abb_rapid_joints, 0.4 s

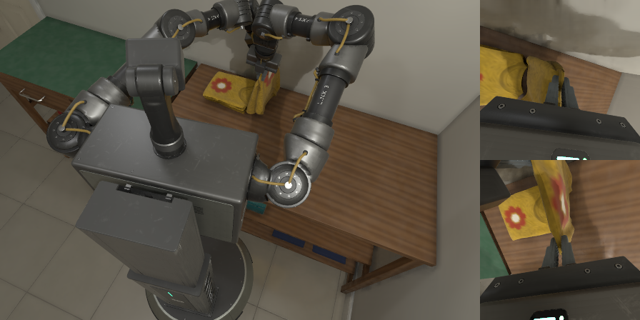R joints 122 16 -114 99 -67 15 1, 572 -122 227, 23 3 -97, -14 -99 -7, 8. L joints 109 -18 -130 37 -32 43 -9, 708 -136 225, 23 -46 -86, -13 -89 44, 8. Torso joints 698. Base. Camera -260 -200 942, 53 8 -84, 22 -97 4
T_ROB_R: MoveAbsJ [121.9,16.1,-113.7,99.2,-67.0,14.9,1.5], vmax, fine, tool0;
T_ROB_R: g_MoveTo 8.0;
T_ROB_L: MoveAbsJ [108.7,-17.6,-130.1,36.6,-32.2,43.2,-8.5], vmax, fine, tool0;
T_ROB_L: g_MoveTo 7.8;
Set_torso [698.3];
Set_base [0.0,0.0,0.0];

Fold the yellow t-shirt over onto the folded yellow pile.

T_ROB_R: MoveAbsJ [120.1,12.4,-112.8,96.3,-66.5,14.4,2.9], vmax, fine, tool0;
T_ROB_R: g_MoveTo 7.7;
T_ROB_L: MoveAbsJ [109.4,-13.5,-129.3,42.3,-32.7,40.3,-10.4], vmax, fine, tool0;
T_ROB_L: g_MoveTo 7.6;
